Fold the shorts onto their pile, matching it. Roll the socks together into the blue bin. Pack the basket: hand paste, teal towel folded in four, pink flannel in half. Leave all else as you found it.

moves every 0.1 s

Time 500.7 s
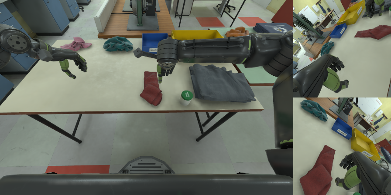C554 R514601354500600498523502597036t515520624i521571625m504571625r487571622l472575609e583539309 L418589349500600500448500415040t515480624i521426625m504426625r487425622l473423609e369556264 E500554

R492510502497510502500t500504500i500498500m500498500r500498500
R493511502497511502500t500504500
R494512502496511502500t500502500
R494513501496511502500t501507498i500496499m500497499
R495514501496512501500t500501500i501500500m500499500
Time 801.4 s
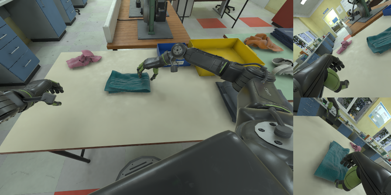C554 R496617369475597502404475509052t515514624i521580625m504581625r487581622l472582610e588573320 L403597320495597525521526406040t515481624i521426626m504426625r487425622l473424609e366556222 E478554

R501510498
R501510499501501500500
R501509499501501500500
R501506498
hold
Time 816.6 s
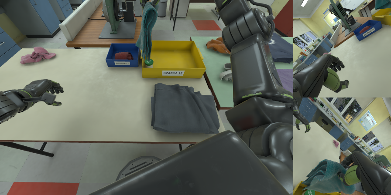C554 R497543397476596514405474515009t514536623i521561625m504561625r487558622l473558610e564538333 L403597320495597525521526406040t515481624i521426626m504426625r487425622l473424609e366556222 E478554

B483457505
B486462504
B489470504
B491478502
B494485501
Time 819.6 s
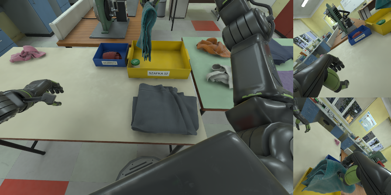C554 R497543397477596514405474515009t514536623i521561625m504561625r487558622l473558610e565538333 L403597320495597525521526406040t515481624i521426626m504426625r487425622l473424609e366556222 E478554

hold
hold
hold
hold
hold
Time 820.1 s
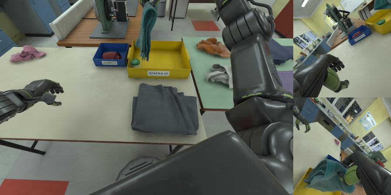C554 R497543397477596514405474515009t514536623i521561625m504561625r487558622l473558610e565538333 L404597320495597525521526406040t515481624i521426626m504426625r487425622l473424609e366556222 E478554

hold
hold
hold
hold
hold
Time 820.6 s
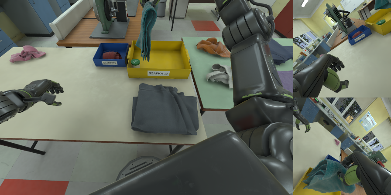C554 R497543397477596514405474515009t514536623i521561625m504561625r487558622l473558610e565538333 L404597320495597525521526406040t515481624i521426626m504426625r487425622l473424609e366556222 E478554

hold
hold
hold
hold
hold
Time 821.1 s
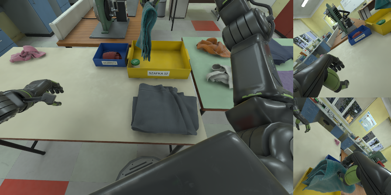C554 R497543397477596514405474515009t514536623i521561625m504561625r487558622l473558610e565538333 L404597320495597525521526406040t515481624i521426626m504426625r487425622l473424609e366556222 E478554

hold
hold
hold
hold
hold
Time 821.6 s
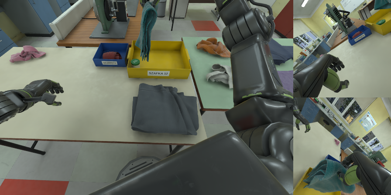C554 R497543397477596514405474515009t514536623i521561625m504561625r487558622l473558610e565538333 L404597320495597525521526406040t515481624i521426626m504426625r487425622l473424609e366556222 E478554

hold
hold
hold
hold
hold
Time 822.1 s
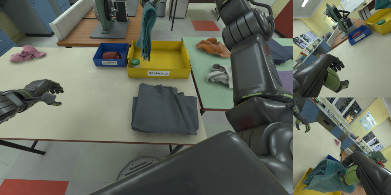C554 R497543397477596514405474515009t514536623i521561625m504561625r487558622l473558610e565538333 L404597320495597525521526406040t515481624i521426626m504426625r487425622l473424609e366556222 E478554

hold
hold
hold
hold
hold
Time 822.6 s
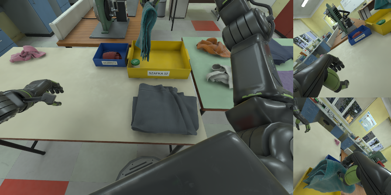C554 R497543397477596514405474515009t514536623i521561625m504561625r487558622l473558610e565538333 L404597320495597525521526406040t515481624i521426626m504426625r487425622l473424609e366556222 E478554

hold
hold
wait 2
R501499499
R499503502
R498508504
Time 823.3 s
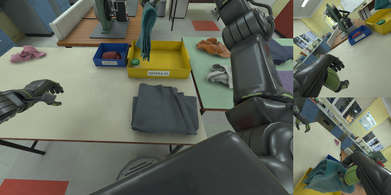C554 R497543397476596514405474515009t514536623i521561625m504561625r487558622l473558610e564538333 L403597320495597525521526406040t515481624i521426626m504426625r487425622l473424609e366556222 E478554

R497510505500499500500
R497510506
R496511505
R497512505
R498512504501499500500
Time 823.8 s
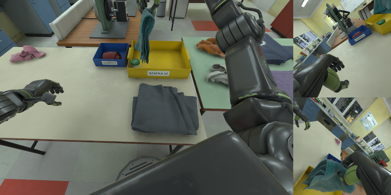C554 R495550401476596514404475514009t514536623i521561625m504561625r487558622l473558610e561541334 L404597320495597525521526406040t515481624i521426626m504426625r487425622l473424609e366556222 E478554

R498512503
R498513502
R498513501500499501500
R499515500
R500516500500500502500
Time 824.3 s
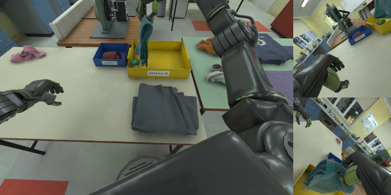C554 R494558402475596514404474512009t515537623i521561625m504561625r487558622l473558610e561545334 L404597320495597525521526406040t515481624i521426626m504426625r487425622l473424609e366556222 E478554

R500516500
R500516500500500502500
R499516499501500502500
R500515499501500502500
R502513499500500502500
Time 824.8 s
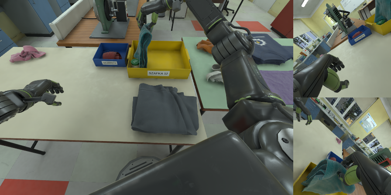C554 R493568403472595515405470512009t515537623i521561625m504561625r487558622l473558610e564552334 L404597320495597525521526406040t515481624i521426626m504426625r487425622l473424609e366556222 E478554

R505511499500500502500e507506498
R510510499501500502500
R515509499
R519508499500500502500
R520508498
